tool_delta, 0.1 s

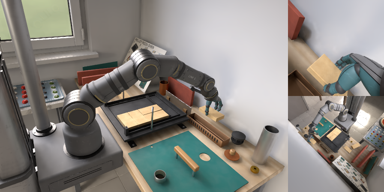R 356 523 821, 1 100 1, 86 -2 51, 51, tips 13 7 104, 18 70 105, 3 71 105. Base. Camera 601, 2 48 88, 100 -4 0

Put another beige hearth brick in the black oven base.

R550459480498500500485t502525496i500484498m500490498 B500500500
